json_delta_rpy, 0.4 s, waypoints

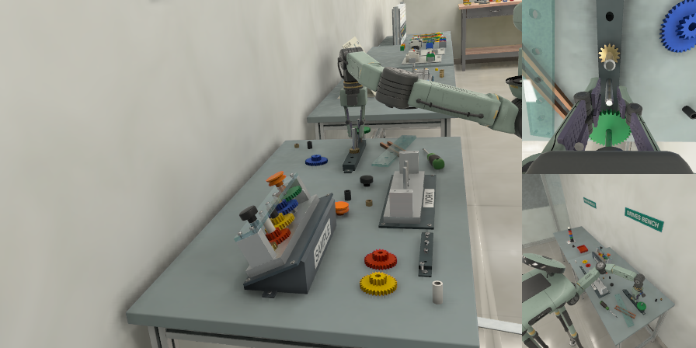R 638 -384 81, 0 0 -100, 96 -27 0, 24. Base. Camera 855 1407 568, 6 -95 -32, -99 -3 -11

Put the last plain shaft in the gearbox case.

{"arm": {"position": {"x": -0.1, "y": 0.0, "z": 0.1}, "rotation": {"roll": 0.0, "pitch": 0.0, "yaw": -0.3}, "grip": 0.00}, "base": {"forward": -0.1, "left": 0.0, "turn_left": 0.0}}
